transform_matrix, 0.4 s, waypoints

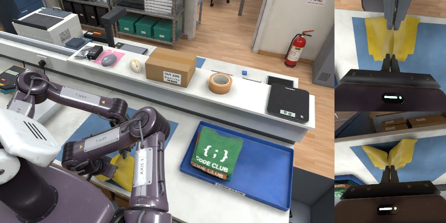R 360 108 95, 47 -2 -88, 3 100 0, 3. L 445 107 80, -14 0 -99, 3 100 0, 4. Base. Camera -15 -320 975, 64 28 -72, 40 -92 -1
right matrix: -0.883 0.030 0.469 0.360 0.026 1.000 -0.015 0.108 -0.469 -0.001 -0.883 0.095; gripper: 0.003
left matrix: -0.990 0.025 -0.139 0.445 0.025 1.000 0.002 0.107 0.139 -0.002 -0.990 0.080; gripper: 0.004
base: 0.000 0.000 0.000

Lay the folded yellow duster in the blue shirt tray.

right matrix: -0.883 0.031 0.469 0.367 0.026 1.000 -0.017 0.107 -0.469 -0.003 -0.883 0.182; gripper: 0.000
left matrix: -0.990 0.025 -0.140 0.453 0.025 1.000 0.003 0.105 0.140 0.000 -0.990 0.167; gripper: 0.000
